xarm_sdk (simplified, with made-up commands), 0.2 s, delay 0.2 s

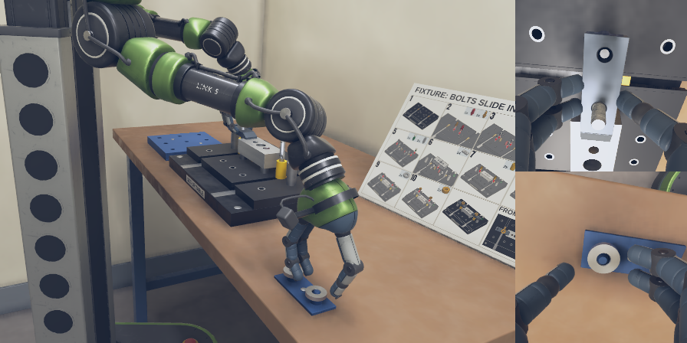R 387 -428 47, 0 0 -100, -64 77 0, 46, tips 0 -32 145, 12 31 147, -12 31 147. L 282 179 120, 0 -1 -100, 91 42 0, 26, tips 0 21 145, 12 -22 146, -12 -22 146. Base. Camera 250 -1009 413, 6 94 -33, 100 -5 5
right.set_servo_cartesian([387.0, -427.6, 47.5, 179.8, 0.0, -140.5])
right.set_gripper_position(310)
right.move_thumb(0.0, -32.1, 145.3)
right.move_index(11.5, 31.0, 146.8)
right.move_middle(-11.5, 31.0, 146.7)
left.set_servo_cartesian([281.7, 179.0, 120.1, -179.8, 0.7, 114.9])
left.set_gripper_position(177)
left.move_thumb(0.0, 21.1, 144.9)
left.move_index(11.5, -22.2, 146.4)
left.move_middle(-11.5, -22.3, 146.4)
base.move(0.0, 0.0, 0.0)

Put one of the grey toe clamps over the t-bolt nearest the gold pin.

right.set_servo_cartesian([386.9, -427.6, 47.5, 179.8, 0.0, -140.5])
right.set_gripper_position(308)
right.move_thumb(0.0, -32.0, 145.3)
right.move_index(11.5, 31.0, 146.7)
right.move_middle(-11.5, 31.1, 146.6)
left.set_servo_cartesian([282.2, 178.8, 117.7, -179.8, 0.8, 114.9])
left.set_gripper_position(81)
left.move_thumb(0.0, 16.3, 143.5)
left.move_index(11.5, -18.0, 145.7)
left.move_middle(-11.5, -18.1, 145.7)
base.move(-0.1, 0.0, 0.0)
